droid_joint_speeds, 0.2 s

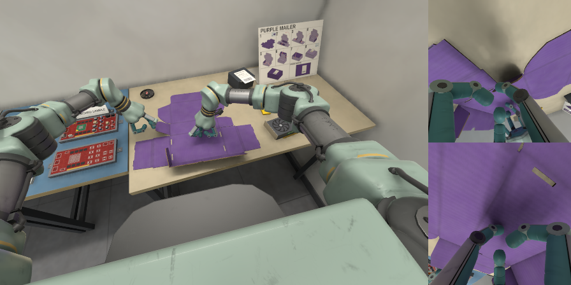R joints 73 21 -94 73 -115 74 31, 561 -55 17, 1 26 -97, -100 1 -1, 10, tips 0 1 146, 16 10 109, -17 9 108. L joints 77 25 -94 50 -90 78 -5, 627 156 58, -1 -42 -91, 100 -2 0, 10, tips 0 -1 146, 16 -10 108, -16 -9 108. Torso joints 443. Base. Head -13 55. Camera 93 -15 628, 55 -13 -82, -22 -98 0

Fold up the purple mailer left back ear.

[0.00, 0.00, 0.00, -0.01, 0.00, 0.00, 0.00, 0.85, 0.000, 0.000, 0.000, 0.000, 0.000, 0.000, 0.000, 0.000, 0.000, 0.08, -0.04, 0.00, 0.17, -0.04, -0.01, 0.20, 0.92, 0.000, 0.005, -0.001, 0.000, 0.000, 0.000, 0.000, 0.000, 0.000, 0.000, 0.000, 0.000, 0.00, 0.00, 0.00]
